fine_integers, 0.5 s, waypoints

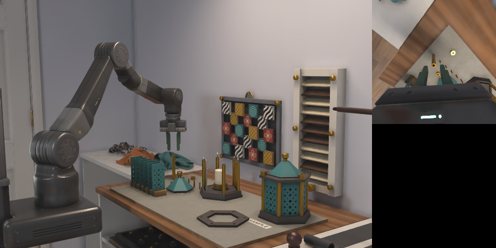R 647 224 975, 0 -1 -100, 75 -66 0, 30. Base. Camera -364 -1486 1325, 53 84 -12, 85 -53 -1
64656,22450,97463,28569,12947,-36,3016,0,0,0

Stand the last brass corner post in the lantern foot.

64480,22452,92966,28597,12968,19,3016,-12,3,1
